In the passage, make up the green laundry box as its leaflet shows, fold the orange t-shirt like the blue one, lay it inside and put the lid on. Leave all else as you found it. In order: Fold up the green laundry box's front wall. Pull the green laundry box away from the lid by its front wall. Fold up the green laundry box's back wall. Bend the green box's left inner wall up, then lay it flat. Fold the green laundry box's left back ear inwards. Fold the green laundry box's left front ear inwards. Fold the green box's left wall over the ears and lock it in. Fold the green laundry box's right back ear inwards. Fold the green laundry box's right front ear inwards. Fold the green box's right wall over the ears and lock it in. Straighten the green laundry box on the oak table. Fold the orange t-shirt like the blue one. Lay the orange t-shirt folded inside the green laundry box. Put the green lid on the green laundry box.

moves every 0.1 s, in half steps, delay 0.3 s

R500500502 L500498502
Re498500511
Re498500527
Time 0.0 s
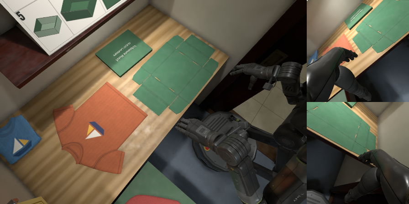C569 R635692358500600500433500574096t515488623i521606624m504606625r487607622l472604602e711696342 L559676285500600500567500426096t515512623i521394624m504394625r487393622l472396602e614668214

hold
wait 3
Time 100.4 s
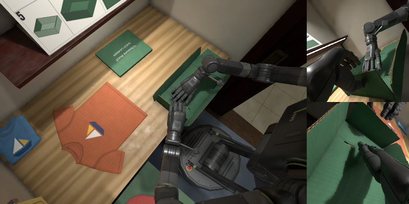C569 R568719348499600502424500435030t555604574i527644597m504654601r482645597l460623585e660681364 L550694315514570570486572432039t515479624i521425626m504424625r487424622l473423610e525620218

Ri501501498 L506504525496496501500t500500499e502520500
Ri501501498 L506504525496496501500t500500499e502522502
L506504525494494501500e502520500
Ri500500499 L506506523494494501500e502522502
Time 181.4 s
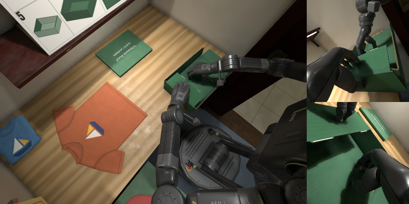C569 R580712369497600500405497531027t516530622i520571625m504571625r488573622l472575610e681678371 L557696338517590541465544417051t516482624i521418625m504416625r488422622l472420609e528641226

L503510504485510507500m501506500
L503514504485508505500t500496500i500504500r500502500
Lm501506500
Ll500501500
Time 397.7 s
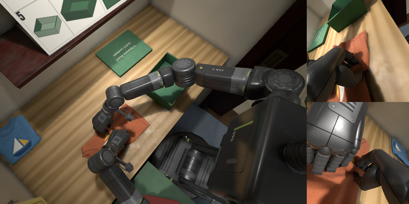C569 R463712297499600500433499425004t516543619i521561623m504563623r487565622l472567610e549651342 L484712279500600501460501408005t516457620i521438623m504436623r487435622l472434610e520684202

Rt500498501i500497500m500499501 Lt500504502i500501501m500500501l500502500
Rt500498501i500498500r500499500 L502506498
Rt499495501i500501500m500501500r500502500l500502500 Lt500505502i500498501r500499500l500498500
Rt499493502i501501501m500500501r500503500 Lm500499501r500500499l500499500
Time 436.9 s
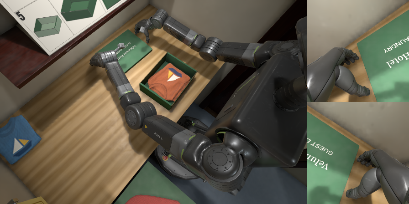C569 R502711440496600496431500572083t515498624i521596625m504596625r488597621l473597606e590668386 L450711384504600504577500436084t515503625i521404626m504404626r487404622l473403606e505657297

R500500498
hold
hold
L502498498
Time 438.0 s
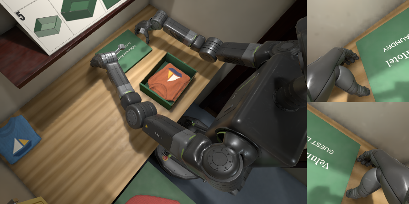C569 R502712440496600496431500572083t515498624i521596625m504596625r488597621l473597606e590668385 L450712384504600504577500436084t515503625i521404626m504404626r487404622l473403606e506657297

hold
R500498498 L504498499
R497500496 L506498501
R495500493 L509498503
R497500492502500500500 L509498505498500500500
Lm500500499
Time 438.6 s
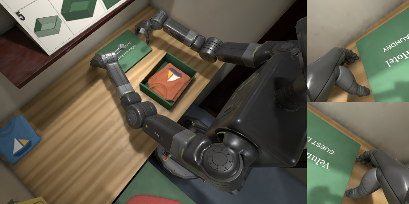C569 R502712439496600496431500572083t515498624i521596625m504596625r488597621l473597606e590668385 L451712384504600504577500437084t515503625i521404626m504404626r487404622l473403606e506657297

hold
hold
hold
R499496496
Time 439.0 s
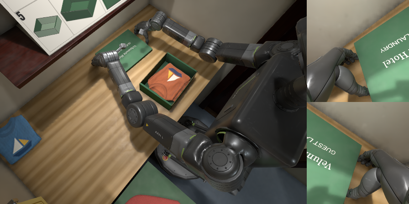C569 R501712439497600497431500572083t515498624i521596625m504596625r488597621l473597606e589669385 L452712385503600503577499436084t515503625i521404626m504404625r487404622l473403606e506657298

L502496500m500500501
R497496494 L504496501
R497496494
R497496492 L506498501
Rt501500500 L506498501t501496501m500501500
Lt501490501i500504501m500503500
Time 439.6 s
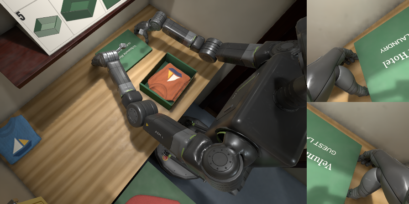C569 R501712438497600497431500572083t515498624i521596625m504596625r488597621l473597606e589669385 L452712385503600503577499437084t515503625i521404626m504404625r487404622l473403606e506656299

R499498496t502500500 L504498501t502484501i500507501m500504500
L504498501t502485501m500504500
R497498494t503500500 Lt502493500
Lt502502500i501502500m501500500
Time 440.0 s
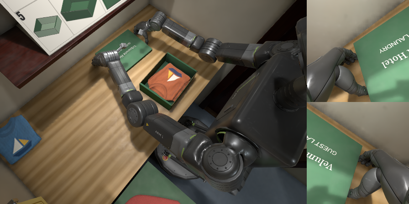C569 R501712438497600497431500573083t513498624i520596625m504596625r488597621l473597606e589669384 L452712386503600503577499437080t513500625i520404626m504405626r487404622l473403606e507657299

Lt501506500i501500500m500499500
Rt504500500 Lt501507500i501499500m500498500
Rt504500501i501500501 L506498501t502507500i501498500
Rt505500501 Lt502507499i501498499m500498500
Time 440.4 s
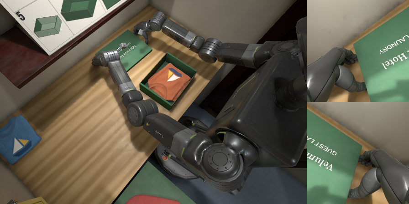C569 R501712438497600497431500573083t513498624i520596625m504596625r488597621l473597606e589669384 L452712386503600503577499437066t514489626i520409626m504408625r487404622l473403606e507656299

Ri502499500
Lt502505499i502498499m500498500
Rt503504501i501500500m500498500
Rt502511501i500497501m500497500 Lt502504500
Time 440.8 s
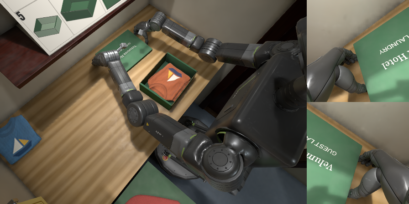C569 R501712438497600497431500572084t513497624i520596626m504596625r488597621l473597606e589668384 L452712386503600503578499437073t513495625i519408626m504406625r487404622l473403606e507656299

R499496494t501514501i500495501m500496500 L504496501i501498500
R501486494 L506486499
R503476493t502504500m500499500 L508476499
R505468491t502497500i501498500m500501500 L510468496
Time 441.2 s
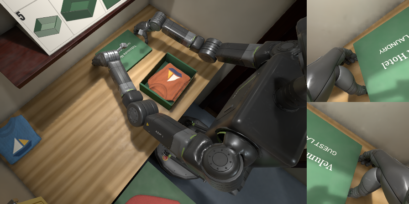C569 R501712438497600497431500572080t514500625i521596626m504595625r488597621l473597606e588668384 L452712386503600503578499437077t513498625i520407625m504406625r487404622l473403606e507656299

R504470489t502495500i501500500m500502500 L511468496
R508472488t502494500 L513470494
R510474488t502495499i501502499m500502500 L515474491
R510474486500498500500t502495499 L517476491
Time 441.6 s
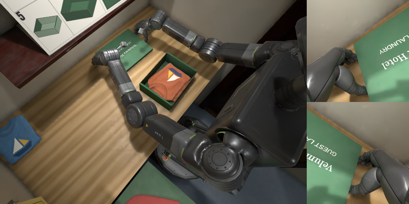C569 R501709437497600497431500573069t513508625i520593626m504592625r488597621l473597606e589669385 L453709385503600503577499437079t512499625i520407625m504405625r487404622l473403606e506657298

R510474486 L517474491
R512474486t502496500i501502500 L520476488502498500500
R512478486498498500500 L520476488
R512478486 L519476491
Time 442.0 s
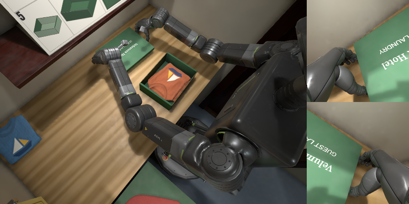C569 R503704436497600497431500573075t513504625i520593625m504595625r488597621l473597606e591670385 L455704384503600503577500437079t512499625i520407625m504405625r487404622l473403606e505659294

R512478486t502497500 L517474491
R510474486500498500500 L517476491
R508476486 L517478491
R506482489 L513484496
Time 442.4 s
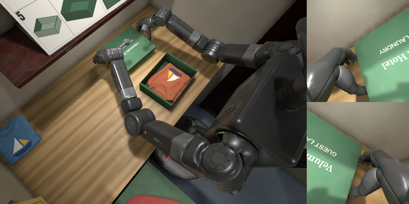C569 R505700434497600497431500572077t513502625i519593625m504595625r488597621l473597606e593671385 L458700382503600504578500438079t512499625i519407625m504405625r487404622l473403606e504662291

R503492493i502502500 L508492499500500498500
hold
L506494501500500500500
L506494501
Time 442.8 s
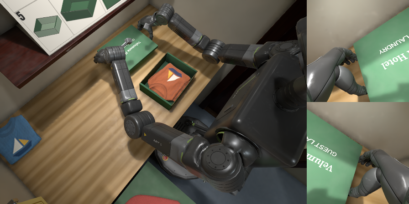C569 R507697432497600497430500572078t513501625i519593625m504595625r488597621l473597606e594672385 L460697380503600504578500438079t512499625i519407625m504405625r487404622l473403606e504663289

hold
R505492491 L510492496
R515484483500498500500 L522486488
R524478476 L533478478500498500500
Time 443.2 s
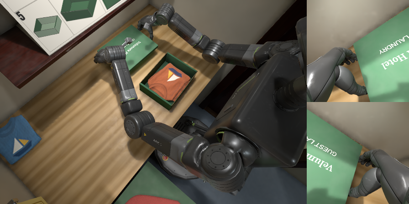C569 R507697432497600497430500572079t513501625i520594626m504595625r488597621l473597606e595672385 L460696380503600503578499438079t512499625i519406625m504405625r487404622l473403606e504663289

R526478473500496502500 L538476475
R528478473 L536474476
R530478473 L537480478502500498500
R528476473 L535480478
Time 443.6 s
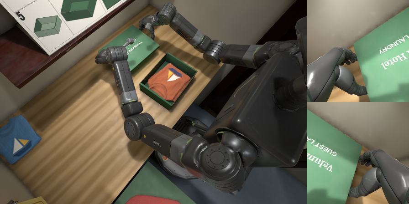C569 R510695430497600497430500571079t513501625i520594626m504595625r488597621l473597606e597673385 L463695377503600503579499438079t512499625i519406625m504405625r487404622l473403606e504665287

R526478475498496498500 L536478476500498500500
R528480473 L538478475
R531488470 L540486475
R533494468500498500500 L542496473500500498500
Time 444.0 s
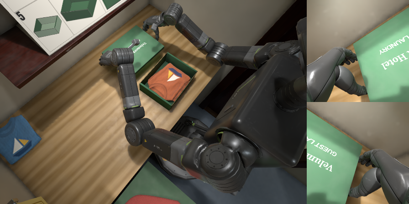C569 R516691426496600497429499570079t513501625i520594626m504595625r488597621l473597606e601676385 L469691373503600504580500439079t512499625i519406625m504405625r487404622l473403606e505668283

R535496468 L544498470500498498500
R533498470500496500500 L544498470
R533498470 L542498473
R533498470 L540498473500500500500
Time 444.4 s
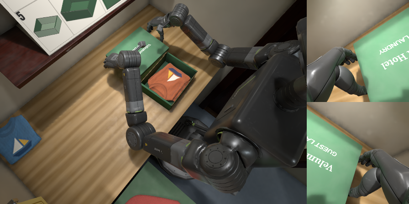C569 R522688421497600496428500569079t513501625i520594626m504595625r488597621l473597606e606679384 L476688367503600504580500440079t512499625i519406625m504405625r487404622l473403606e506671279

R533498468500498500500 L542498471500498500500
R531498468500496500500 L542496471
R533496468 L542498471
R535498468 L540498473500500498500
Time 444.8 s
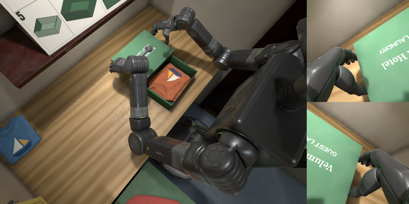C569 R528688416497600497427500568079t513501625i520594626m504595625r488597621l473597606e612682382 L484688361503600504581500441079t512499625i519406625m504405625r487404622l473403606e508675275

R535500470498498500500 L542500473
R535500470 L544496470500498500500
R533496470500496500500 L544498470500498500500
R533496468 L542498471
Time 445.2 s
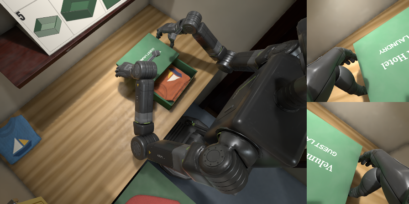C569 R535688411496600497426499567079t513501625i520594626m504595625r488597621l473597606e617684380 L491688356503600504582500442079t512499625i519406625m504405625r487404622l473403606e510679271

R531498468 L538500473
R531500470500498498500 L538500473500500500500
R531500470 L538502473
R530502473498496500500 L540502473500498498500
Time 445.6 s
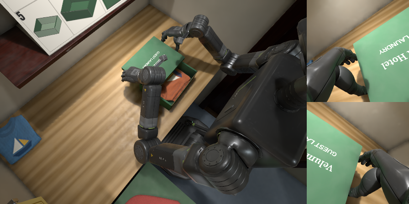C569 R542688406496600497425499566079t513501625i520594626m504595625r488597621l473597606e623686378 L499688350503600504583500444079t512499625i519406625m504405625r487404622l473403606e513682267

R531504470 L540502473
R531502470 L538500473
R531500470500498500500 L538500473500500500500
R531500470 L536500474
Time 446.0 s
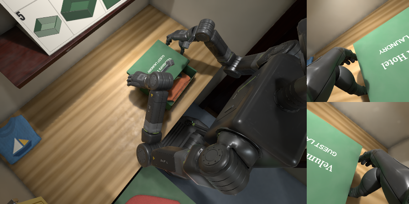C569 R548688401497600497425500566079t513501625i520595626m504595625r488597621l473597606e629688375 L505689344503600504583500445079t512499625i519406625m504405625r487404622l473403606e516684264

R533502470 L538502475
R531500470500498498500 L538502475500500500500
R528500473500496498500 L538502473500498500500
R523500478 L531500479
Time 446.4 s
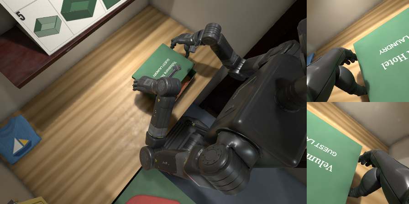C569 R555689396496600496424500565079t513501625i520595626m504595625r488597621l473597606e635689372 L512689339503600504584500445079t512499625i519406625m504405625r487404622l473403606e519687261

R512500486 L516500489
hold
hold
hold
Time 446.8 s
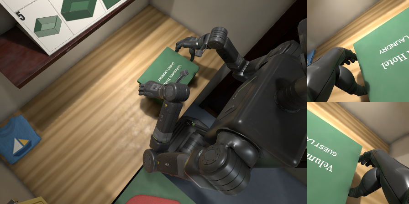C569 R561689391497600496423500564079t513501625i520595626m504595625r488597621l473597606e641690370 L519689334503600504584500446079t512499625i519406625m504405625r487404622l473403606e522689258

R497502496 L500500502
R497504496 L500504500
R497506496 L500506500
R497506496500500500500 L500506500
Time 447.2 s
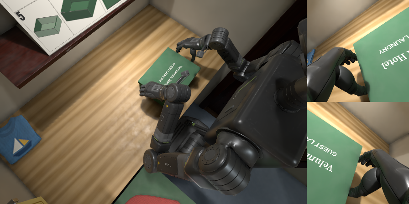C569 R561689390497600496423500564079t513501625i520595626m504595625r488597621l473597606e642690369 L520690333503600504584500446079t512499625i519406625m504405625r487404622l473403606e522689258

R497508496 L500506502
R495508497 L500506502
hold
R497500496
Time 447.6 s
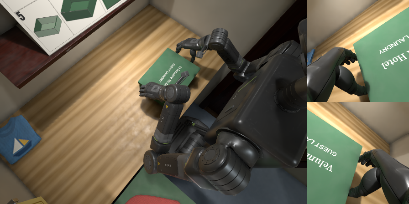C569 R561690390497600496423500564079t513501625i520595626m504595625r488597621l473597606e642690369 L519691333503600504584500446079t512499625i519406625m504405625r487404622l473403606e523689256

hold
hold
hold
L500500502
R497500496
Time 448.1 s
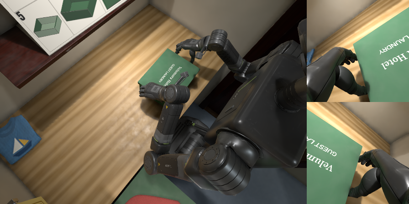C569 R561692390497600496423500564079t513501625i520595626m504595625r488597621l473597606e643690368 L519691333503600504584500446079t512499625i519406625m504405625r487404622l473403606e523689256

R497502496 L498502502500502498500
L500502502
R497502496 L500504502
R497502496
R497504496 L500504502
R497504496 L502504502
R497504496 L502504502
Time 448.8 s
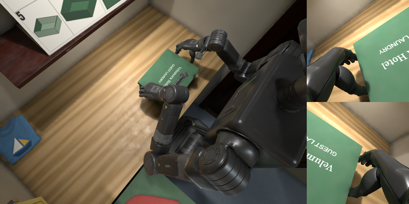C569 R561692390497600496423500564079t513501625i520595626m504595625r488597621l473597606e643690368 L519692333503600504584499446079t512499625i519406625m504405625r487404622l473403606e523689255

L502504502
R497504496 L500504502
R497504496 L500504502
R497504496 L500502502
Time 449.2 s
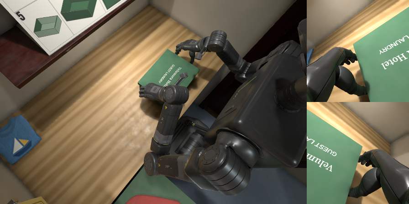C569 R561693390497600496423500564079t513501625i520595626m504595625r488597621l473597606e644690368 L519693333503600504584499446079t512499625i519406625m504405625r487404622l473403606e523689255

R498504498 L502504502
R498504498 L502504502
R498504498 L502504502
R497504496 L500504502
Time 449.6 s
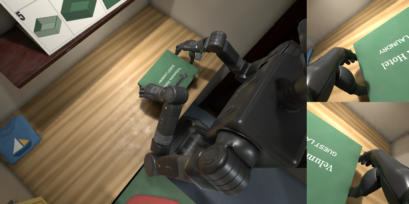C569 R561694390497600496423500564079t513501625i520595626m504595625r488597621l473597606e644691367 L519694333503600504584499446079t512499625i519406625m504405625r487404622l473403606e523689254

R497504496 L500504502
R497504496 L500504502
R498504498 L502504502
R498504498 L502504502
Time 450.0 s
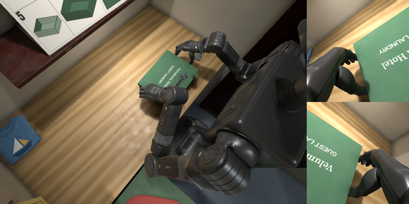C569 R561695390497600496423500564079t513501625i520595626m504595625r488597621l473597606e645691367 L519695333503600504584499446079t512499625i519406625m504405625r487404622l473403606e524690254

R497504496 L502504502
R497506496
R498498500500500500500 L500498500500500500500
R498498498 L500498502
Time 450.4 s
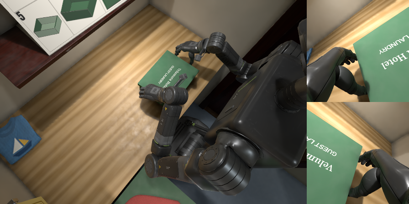C569 R561695390497600496423500564080t513500625i520595626m504595625r488597621l473597606e645691366 L519696333503600504584499446079t512499625i519406625m504405625r487404622l473403606e524690253

R498498498
hold
hold
hold
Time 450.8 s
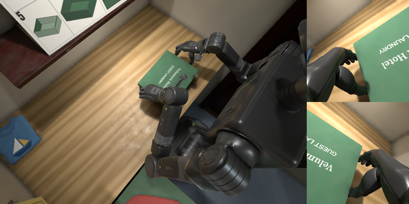C569 R561695390497600497424500565080t513500625i520595625m504595625r488597621l473597606e645691366 L519696333503600504584500446079t512500625i520406625m504405625r487404622l473403606e524690253

R502498502498498500500 L497498496502502500500
R507494507 L495496493
R508490509498498500500 L495490493
R503486506 L495484495i501499500
R501482504t500498500m500501500 L496482499t500502500l500502501
R498482500 L498482500i500499500
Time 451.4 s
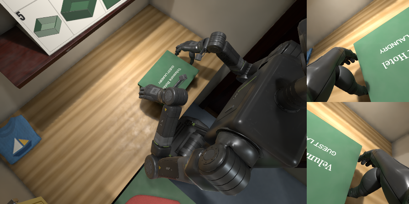C569 R561695391496600496423500564081t514500625i521595626m504595625r488597621l473597606e646690366 L519695333503600505584500445080t514500625i520406625m504405625r487404622l473403606e524690252

R495484495 L503484504500500502500
R492486489502500502500 L506486509
R489488486503500504500 L508488513503500504500
R489488486503500504500 L510490512503500504500
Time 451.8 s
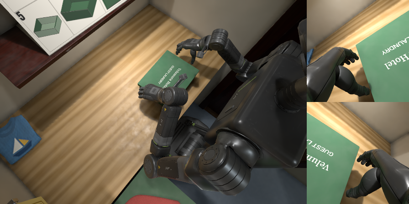C569 R562692392496600495423500564083t515498625i521595626m504596625r488597621l473597606e645690368 L518692332503600505584500445082t514502625i521405625m504405625r487404622l473405606e523689253

R487492484502500502500 L513494514
R487496482502500500500 L511498516
R484500480502500498500 L514500520498500500500
R484502480 L514502520496500501500
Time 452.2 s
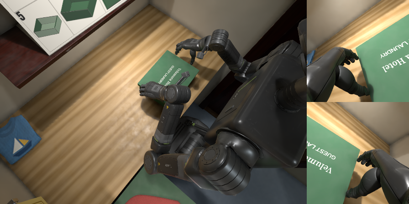C569 R560690389495600497423498564083t515497625i521595626m504596625r488597621l473597606e643690368 L520690334501600506584503445083t514502625i521404625m504405625r487404622l473405607e523689257

R487504486501500496500 L509504515494500501500
R493508493501500494500 L503506508494500499500
L500506502
L500502500
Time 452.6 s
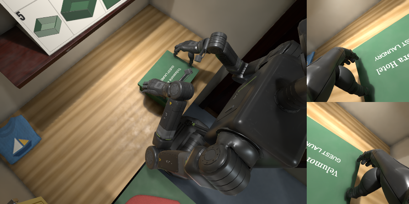C569 R558690386495600498423498564083t515497625i521595626m504596625r488597621l473597606e640691367 L523690338500600505584503445083t514502625i521404625m504405625r487404622l473405607e524689261

hold
hold
hold
hold
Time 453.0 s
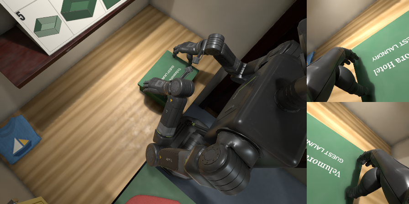C569 R557691385498600498423500564083t515497625i521595626m504596625r488597621l473597606e638691368 L523691339500600502584501445083t514502625i521404625m504405625r487404622l473405607e525689263

R498502500 L498500500
hold
L498500500
L498500500m500499500
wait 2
R498502498 L498502500
R498506498 L498506500
L498510500
R498506500m501501501
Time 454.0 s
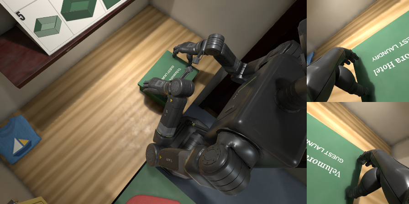C569 R557691385498600499423499564083t515497625i521595626m504596625r488597621l473597606e638691367 L523691339500600502584501445083t514502625i521404625m504404625r487404622l473405607e525689263

R498506500t501500499 Lm501498500
Lt501500499
hold
L498506500
